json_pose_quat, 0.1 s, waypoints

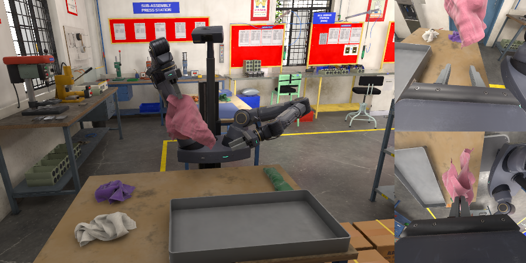R 445 -203 456, 0 34 -94, -100 0 0, 3. L 447 42 200, 1 -93 -37, -100 -1 0, 45. Base. Camera 1583 -213 665, -95 7 -32, 8 100 -3
{"right": {"position": [0.445, -0.203, 0.456], "rotation": [0.122, -0.698, 0.696, 0.120], "gripper": 0.003}, "left": {"position": [0.447, 0.042, 0.200], "rotation": [0.395, 0.588, -0.582, 0.398], "gripper": 0.045}, "base": [0.000, 0.000, 0.000]}

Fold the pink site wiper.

{"right": {"position": [0.446, -0.204, 0.456], "rotation": [0.122, -0.700, 0.692, 0.122], "gripper": 0.000}, "left": {"position": [0.446, 0.042, 0.199], "rotation": [0.396, 0.590, -0.582, 0.394]}, "base": [0.000, 0.000, -0.001]}
